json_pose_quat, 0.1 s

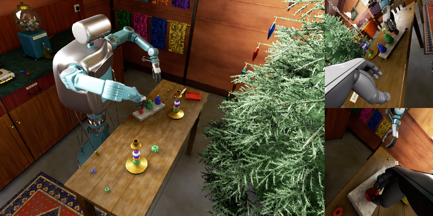R 378 -14 75, 0 0 -100, 34 94 0, 19, tips 15 29 124, 24 63 126, 7 63 125. L 402 347 103, 0 0 -100, -62 78 0, 50, tips 15 -14 125, 24 -79 125, 6 -79 125. Base. Camera 704 -1074 1010, -12 76 -64, 98 21 6
{"right": {"position": [0.378, -0.014, 0.075], "rotation": [0.001, -0.171, -0.985, 0.001], "gripper": 0.019, "thumb": [0.015, 0.029, 0.124], "index": [0.024, 0.063, 0.126], "middle": [0.007, 0.063, 0.125]}, "left": {"position": [0.402, 0.347, 0.103], "rotation": [0.000, 0.328, -0.945, -0.001], "gripper": 0.050, "thumb": [0.015, -0.014, 0.125], "index": [0.024, -0.079, 0.125], "middle": [0.006, -0.079, 0.125]}, "base": [0.000, 0.000, 0.000]}

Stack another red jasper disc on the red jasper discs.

{"right": {"position": [0.378, -0.014, 0.073], "gripper": 0.004, "thumb": [0.016, 0.034, 0.124], "index": [0.023, 0.061, 0.124], "middle": [0.007, 0.061, 0.124]}}
